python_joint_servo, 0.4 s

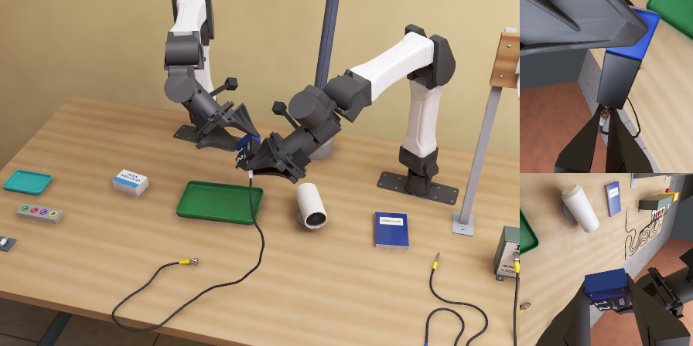R joints 24 6 84 60 49 25, 333 -44 247, 9 75 -65, -21 65 73, 49. L joints 29 3 95 30 73 71, 415 5 244, 52 -62 -59, -29 52 -80, 13. Camera 1317 432 1042, -71 -32 -63, -39 92 -3
right.servo_j([0.411, 0.098, 1.460, 1.052, 0.858, 0.445])
right.gripper.move(0.049)
left.servo_j([0.498, 0.056, 1.654, 0.529, 1.271, 1.232])
left.gripper.move(0.013)

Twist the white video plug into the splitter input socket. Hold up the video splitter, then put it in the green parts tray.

right.servo_j([0.412, 0.095, 1.463, 1.053, 0.854, 0.442])
right.gripper.move(0.039)
left.servo_j([0.500, 0.050, 1.655, 0.535, 1.275, 1.232])
left.gripper.move(0.003)
